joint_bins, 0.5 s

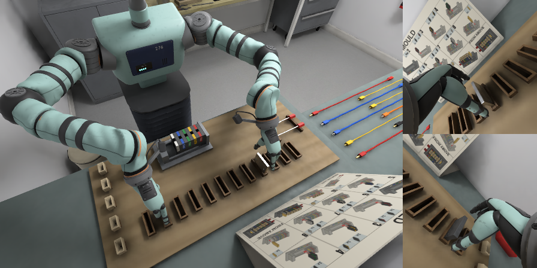R joints 103 58 -83 84 -129 73 -144, 672 -177 99, -1 0 -100, 100 0 -1, 53, tips 12 -5 104, 13 84 105, 5 37 62. L joints 83 50 -51 83 82 -92 76, 675 175 87, 0 -1 -100, -100 0 0, 52, tips 12 6 105, 12 -82 106, 5 -36 62. Torso joints 170. Camera 864 -145 646, -53 26 -81, 45 89 -1

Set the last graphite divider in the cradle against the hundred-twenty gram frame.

126 127 128 125 128 126 128 161 129 130 128 128 125 128 128 128 128 128 128 128 128 128 128 128 166 128 128 128 128 128 128 128 128 128 128
